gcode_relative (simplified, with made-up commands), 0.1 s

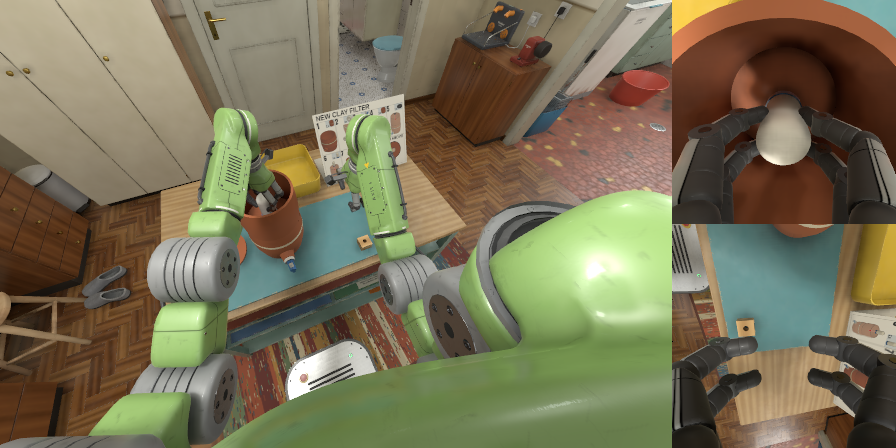R 508 -245 258, 20 0 -98, 98 2 20, 45, tips 19 -31 131, 18 30 130, -18 31 131, -18 -31 131. L 587 5 250, 0 0 -100, -70 -71 0, 27, tips 19 21 145, 18 -22 145, -18 -22 145, -18 21 145. Base. Camera 99 -28 814, 50 -20 -84, -38 -93 0

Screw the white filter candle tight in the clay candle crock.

T2 G91 G1 X0.0 Y0.0 Z0.0 A0.0 B0.0 C0.0 S14.1
T2 M100 (thumb) 1.0 21.0 8.0
T2 M100 (index) -1.0 -29.0 13.0
T2 M100 (middle) -1.0 -30.0 14.0
T2 M100 (ring) -1.0 29.0 13.0
